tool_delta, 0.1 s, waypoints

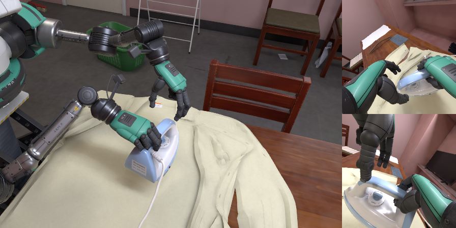R -18 626 584, 42 91 0, 79 -37 -50, 7, tips 15 33 123, 23 58 125, 6 53 123, -11 43 56, -22 41 51. L 13 561 665, -17 98 -14, -88 -8 47, 69, tips 15 -5 125, 24 -89 126, 6 -89 125, -10 -40 66, -21 -39 60. Camera 840, 3 65 76, 100 -5 0

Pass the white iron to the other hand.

R500497493501503493493t504520493i497483493m500497498r500500500l500500500 L520496504500500500501t500500500i500499500m501500500r500500501l500499500
